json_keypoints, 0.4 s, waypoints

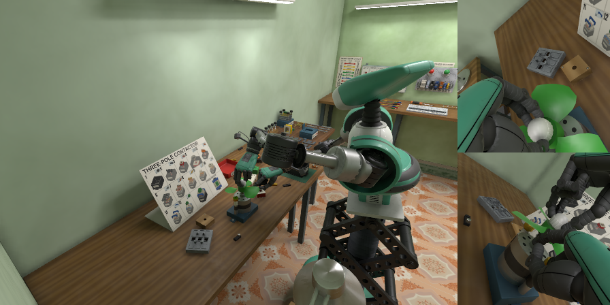R 428 117 899, 30 29 -91, 63 66 42, 0, tips 33 78 94, 29 110 122, 5 40 64, -10 37 58, -22 37 55. L 495 182 971, 1 -1 -100, -19 -98 1, 23, tips 15 -27 124, 24 -65 126, 5 -63 124, -10 -42 56, -22 -41 51. Base. Camera 112 1028 1578, 42 -79 -44, -89 -45 -4
{"right": {"points": [392.0, 81.8, 1007.8, 422.0, 110.3, 894.7, 434.6, 123.4, 903.1], "thumb": [33.2, 78.2, 94.3], "index": [28.5, 109.9, 121.6], "middle": [5.4, 40.0, 64.1], "ring": [-9.8, 37.4, 58.3], "little": [-22.1, 37.2, 54.6]}, "left": {"points": [493.8, 184.0, 1091.1, 491.0, 161.3, 971.4, 498.9, 203.1, 970.9], "thumb": [14.6, -27.0, 124.3], "index": [23.7, -65.5, 125.5], "middle": [5.4, -63.5, 124.1], "ring": [-10.5, -42.0, 56.2], "little": [-21.9, -41.2, 51.2]}, "base": [0.0, 0.0, 0.000]}

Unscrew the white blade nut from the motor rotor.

{"right": {"points": [392.6, 81.8, 1008.2, 422.6, 110.3, 895.1, 435.2, 123.4, 903.5], "thumb": [33.1, 78.3, 94.1], "index": [28.6, 110.4, 121.1], "middle": [5.3, 40.0, 64.3], "ring": [-9.8, 37.2, 58.2], "little": [-22.0, 37.2, 54.5]}, "left": {"points": [494.2, 182.6, 1089.9, 501.5, 169.4, 970.0, 488.7, 193.8, 969.7], "thumb": [17.9, -43.8, 120.0], "index": [22.1, -55.3, 122.6], "middle": [5.4, -58.5, 123.2], "ring": [-10.7, -42.2, 56.0], "little": [-21.9, -42.2, 51.2]}, "base": [0.1, -0.1, 0.000]}
